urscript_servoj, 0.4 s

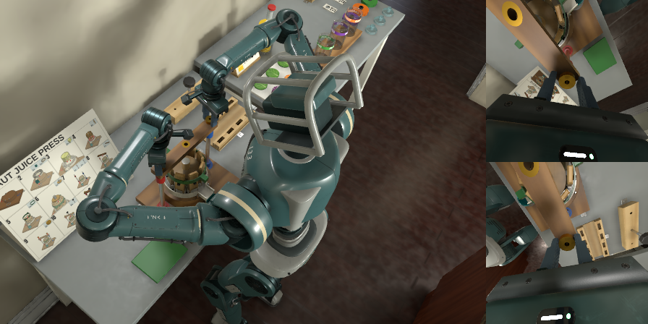R joints 109 32 -98 117 -74 85 5, 362 -83 289, 0 -1 -100, 98 -19 0, 29. L joints 107 46 -95 123 -77 89 -65, 363 153 288, 1 0 -100, -63 78 -1, 40. Torso joints 455. Base. Camera -175 659 1395, 26 -50 -82, -80 -59 11
servoj([1.9110, 0.5575, -1.7089, 2.0484, -1.2958, 1.4887, 0.0834]) # right
rq_move(188) # right
servoj([1.8657, 0.8097, -1.6659, 2.1492, -1.3494, 1.5584, -1.1297]) # left
rq_move(163) # left
set_torso([0.455])
set_base([0.000, 0.000, 0.0000])

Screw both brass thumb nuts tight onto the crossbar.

servoj([1.9851, 0.5421, -1.7874, 2.0465, -1.2559, 1.4247, 1.0271]) # right
rq_move(211) # right
servoj([1.9106, 0.8098, -1.7185, 2.1472, -1.3313, 1.5256, -0.1784]) # left
